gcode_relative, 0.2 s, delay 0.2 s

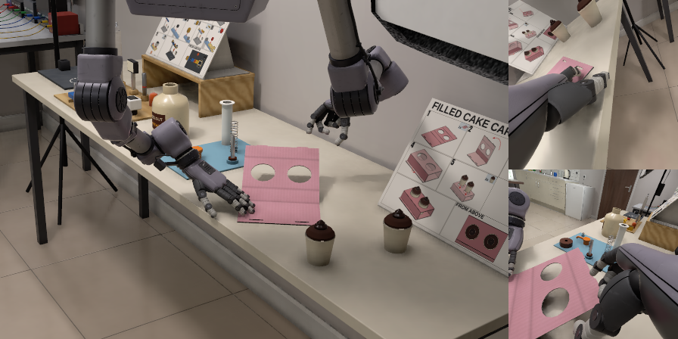R 416 -205 138, -35 28 -90, 45 89 10, 52, tips 15 6 122, 25 92 125, 5 53 107, -11 40 66, -27 38 59. L 179 37 -22, 0 -6 -100, 15 99 -6, 51, tips 69 -87 86, 31 -148 89, 5 -158 96, -21 -148 93, -45 -124 83. Base. Camera -1363 -462 759, 90 23 -38, 26 -97 3

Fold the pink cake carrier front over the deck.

T1 G91 G1 X0.0 Y0.0 Z0.0 A0.0 B0.0 C0.0 S96.0
T1 M100 (thumb) -0.1 -1.3 -0.6
T1 M100 (index) 0.6 1.9 -0.7
T1 M100 (middle) 0.0 6.1 0.1
T2 G91 G1 X0.0 Y0.0 Z0.0 A0.0 B0.0 C0.0 S35.6
